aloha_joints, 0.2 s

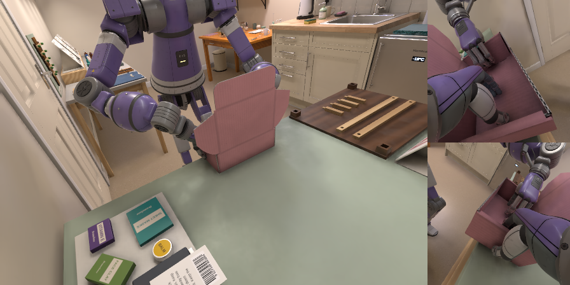R joints 61 39 -59 89 86 -64 -62, 438 -100 808, 0 0 -100, -6 100 0, 20, tips 15 37 123, 21 71 125, 4 72 125, -13 72 121. L joints 39 22 -28 96 55 -77 -51, 429 67 798, 0 1 -100, -20 98 1, 44, tips 15 -17 125, 20 -74 125, 4 -77 125, -13 -78 121. Torso joints 468. Base. Camera 1016 -284 1261, -78 29 -56, 43 89 -14
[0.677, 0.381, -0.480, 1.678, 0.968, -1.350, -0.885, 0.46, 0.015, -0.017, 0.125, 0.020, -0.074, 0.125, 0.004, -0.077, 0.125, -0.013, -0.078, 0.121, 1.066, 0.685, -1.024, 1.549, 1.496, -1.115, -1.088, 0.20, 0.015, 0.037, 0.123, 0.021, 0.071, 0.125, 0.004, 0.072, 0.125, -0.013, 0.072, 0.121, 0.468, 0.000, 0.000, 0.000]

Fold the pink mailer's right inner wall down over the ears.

[0.668, 0.380, -0.477, 1.663, 0.976, -1.333, -0.904, 0.43, 0.015, -0.021, 0.124, 0.021, -0.078, 0.125, 0.004, -0.077, 0.125, -0.013, -0.078, 0.121, 1.068, 0.684, -1.024, 1.551, 1.495, -1.117, -1.084, 0.02, 0.018, 0.063, 0.111, 0.021, 0.057, 0.122, 0.004, 0.065, 0.123, -0.013, 0.069, 0.121, 0.468, 0.000, 0.000, 0.000]
